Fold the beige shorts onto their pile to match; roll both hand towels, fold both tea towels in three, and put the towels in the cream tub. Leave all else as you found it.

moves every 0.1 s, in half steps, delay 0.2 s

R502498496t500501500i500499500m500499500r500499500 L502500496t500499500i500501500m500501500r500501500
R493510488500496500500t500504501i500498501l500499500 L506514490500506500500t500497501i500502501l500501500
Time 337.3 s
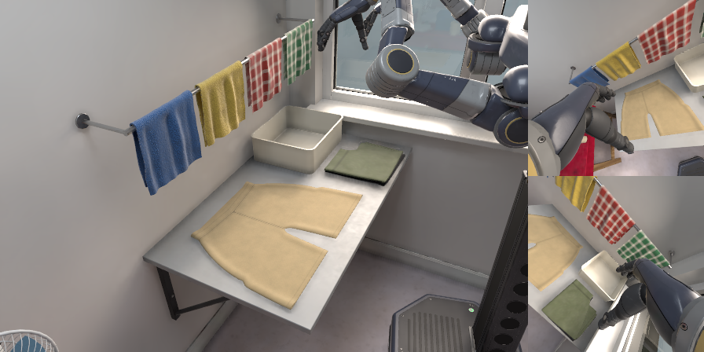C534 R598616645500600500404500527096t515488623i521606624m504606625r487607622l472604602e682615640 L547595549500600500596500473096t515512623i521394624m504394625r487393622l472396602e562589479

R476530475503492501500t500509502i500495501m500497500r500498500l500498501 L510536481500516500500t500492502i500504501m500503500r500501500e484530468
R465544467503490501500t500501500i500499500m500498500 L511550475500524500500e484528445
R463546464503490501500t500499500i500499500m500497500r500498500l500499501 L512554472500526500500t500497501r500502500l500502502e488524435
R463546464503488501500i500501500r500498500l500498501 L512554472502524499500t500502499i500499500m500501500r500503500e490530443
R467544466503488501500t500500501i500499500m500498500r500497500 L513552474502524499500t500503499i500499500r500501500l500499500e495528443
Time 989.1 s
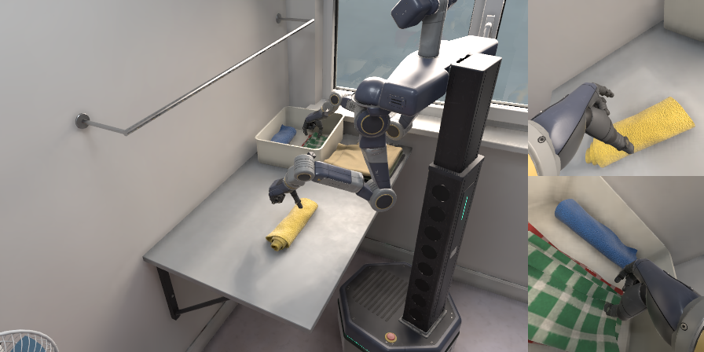C534 R540752711497600505410495543031t515515624i515579625m506544574r490540566l479539560e623715649 L501737559513598513586495449072t515512623i516394623m506456575r490460566l479461560e581723544

R500514504
R498508504
R497502502
R493498504
R490498506
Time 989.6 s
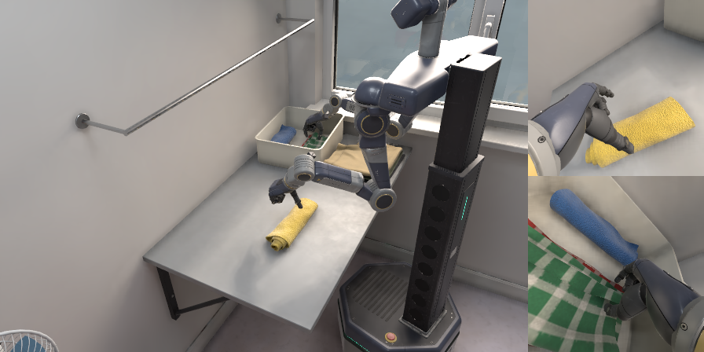C534 R540756713497600505410495543031t515515624i515579625m506544574r490540566l479539560e623714650 L501737559513598513586495449072t515512623i516394623m506456575r490460566l479461560e581723544

R485498506
R483498507
R482498508
R482498508
R489496504
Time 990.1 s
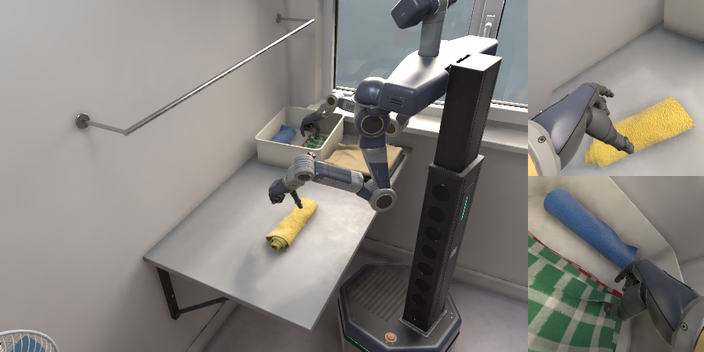C534 R536756715497600505410495544031t515515624i515579625m506544574r490540566l479539560e620712652 L501737559513598513586495449072t515512623i516394623m506456575r490460566l479461560e581723544

hold
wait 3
R502500499
hold
hold
hold
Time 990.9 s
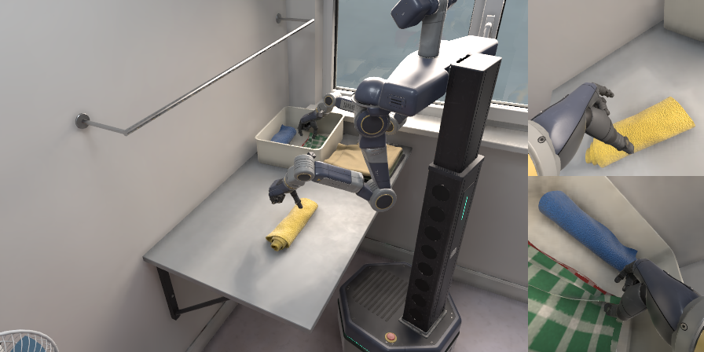C534 R534756716497600506410495544031t515515624i515579625m506544574r490540566l479539560e618710654 L501737559513598513586495449072t515512623i516394623m506456575r490460566l479461560e581723544

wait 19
R501502497t500501500i500499500
R499504498t500502500
Rt501506500i501495500m500500499r500500499l500500499
R499498498t500504500i500496500m499500500r500501500l501500500
R496498498t500503500i500496500m499500500
Rt500508499i500492499m500500498r500500498l500500498
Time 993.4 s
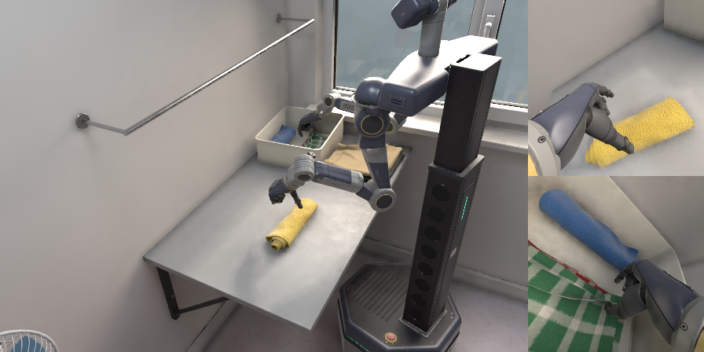C534 R533756716497600505410495544026t515518624i515576626m506544574r490540566l479539559e618710654 L501737559513598513586495449072t515512623i516394623m506456575r490460566l479461560e581723544

R497498499t500502500i500497500m501500500r500499500l499500500
R496498500t500506499i500493499m501500499r500500499l500500499
R493498500t500501500i500499500m500500502r500500501l500500501
R493498500t500499500i500501500
Rr500500501
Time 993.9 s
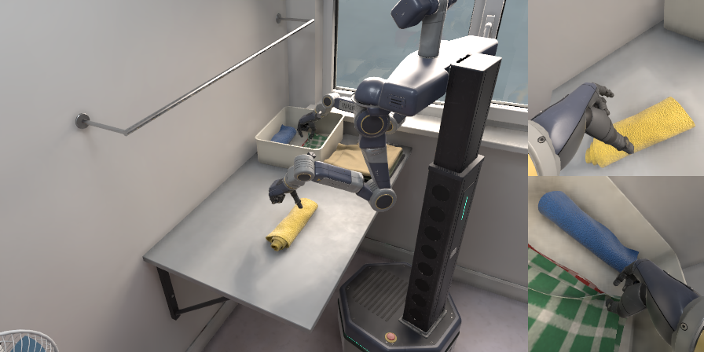C534 R532756716497600505410495544016t515525624i515569625m507543573r490540565l479539559e617710654 L501737559513598513586495449072t515512623i516394623m506456575r490460566l479461560e581723544

hold
hold
hold
hold
hold
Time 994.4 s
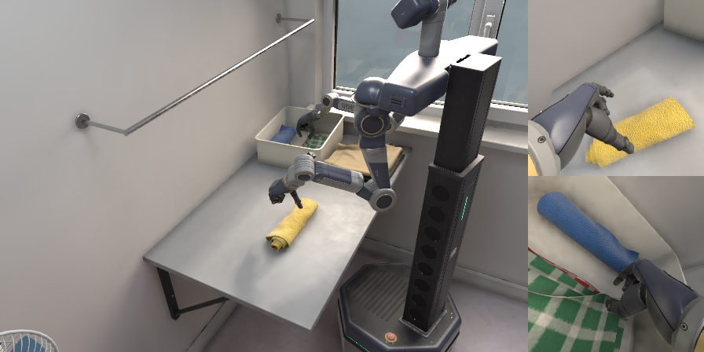C534 R531756716497600506410495544019t515523624i516571625m506543574r490540566l478539559e616709654 L501737559513598513586495449072t515512623i516394623m506456575r490460566l479461560e581723544

hold
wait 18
R498498489
R494498478
R492498474
R493498476
